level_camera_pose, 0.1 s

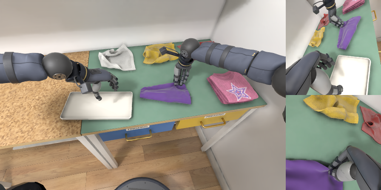R 170 524 493, -9 93 -36, 21 37 91, 0, tips 14 41 125, 21 49 125, 4 48 126, -13 47 122, -27 49 110. L -147 443 359, 1 100 1, -71 1 -70, 60, tips 14 -10 125, 21 -84 126, 4 -84 126, -12 -85 122, -27 -87 109. Base. Head 5 52. Camera 1346, 0 79 62, 100 0 0
R543631373491593464521537591000t500500500i500500500m500500500r500500500l500500500 L463611340501600501429501430060t500500500i500500500m500500500r500500500l500500500 B500500500 E500500

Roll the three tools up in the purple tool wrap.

R543631375492593463520538590000t503522491i499488495m500493496 L463611340501600500429501430060t500501500
